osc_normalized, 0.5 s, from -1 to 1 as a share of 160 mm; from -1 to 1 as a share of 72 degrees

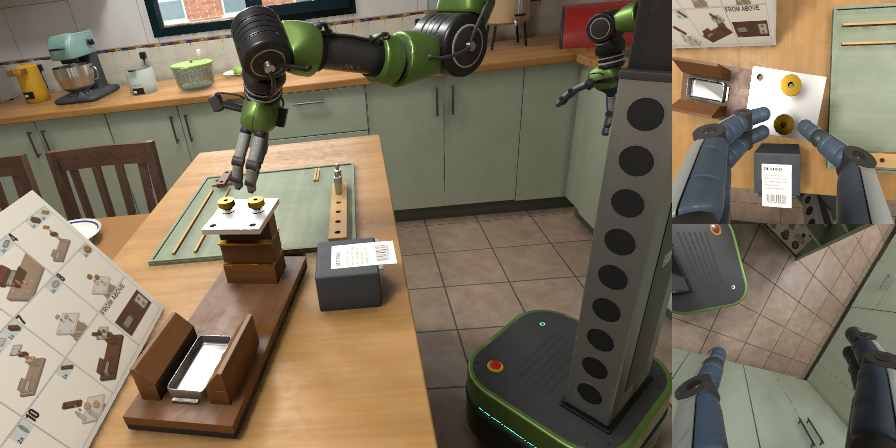R 151 -223 954, 42 -2 -91, 91 -4 42, 126, tips 0 -75 146, 12 74 147, -12 74 147. L 248 765 1090, 16 32 -94, 71 -70 -12, 30, tips 0 24 145, 12 -23 147, -12 -23 147. Base. Camera -450 1095 1386, 72 -51 -47, -63 -77 -11

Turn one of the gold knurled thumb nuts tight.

[0.000, 0.000, 0.000, 0.000, 0.000, 0.000, -1.00, 0.000, 0.000, 0.000, 0.000, 0.000, 0.000, 0.000, 0.000, 0.000, 0.075, 0.072, 0.015, -0.073, 0.034, 0.449, 0.52, 0.000, 0.000, 0.000, 0.000, 0.000, 0.000, 0.000, 0.000, 0.000, 0.000, 0.000, 0.000]
